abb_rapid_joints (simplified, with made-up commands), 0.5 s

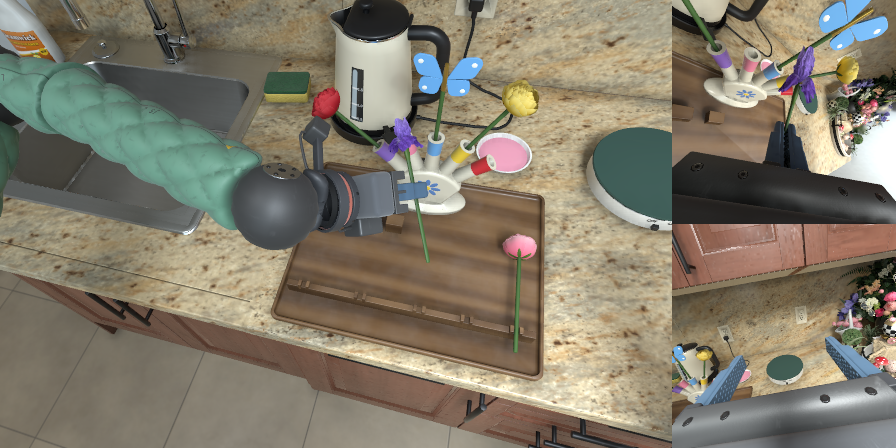R joints 28 46 39 138 -123 89 10, 537 -553 353, 100 2 -7, 3 -100 7, 110. L joints 99 29 -85 131 44 -67 -57, 634 -143 178, 67 -56 -49, -14 -74 65, 3. Torso joints 546. Camera 296 -197 631, 48 25 -84, 36 -93 -7
T_ROB_R: MoveAbsJ [28.1,46.2,39.0,138.4,-122.6,89.2,10.4], v10, fine, tool0;
T_ROB_R: g_MoveTo 110.0;
T_ROB_L: MoveAbsJ [98.6,28.9,-85.5,130.7,43.8,-67.3,-57.2], v10, fine, tool0;
T_ROB_L: g_MoveTo 3.3;
Set_torso [546.2];

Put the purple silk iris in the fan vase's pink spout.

T_ROB_L: MoveAbsJ [103.9,29.9,-89.0,131.5,30.2,-79.8,-55.7], v200, fine, tool0;
T_ROB_L: g_MoveTo 5.8;
